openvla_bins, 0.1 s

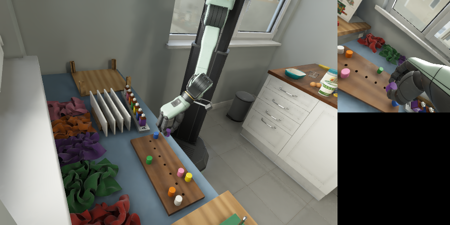R -2 82 869, -20 80 56, -88 10 -46, 17, tips 20 38 149, 31 74 150, 8 74 150, -13 49 70. Base. Camera 709, 17 -79 -58

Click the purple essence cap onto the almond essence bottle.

115 115 138 128 128 128 3 128 128 128 128 128 128 128 128 128 128 128 127 128 128 128
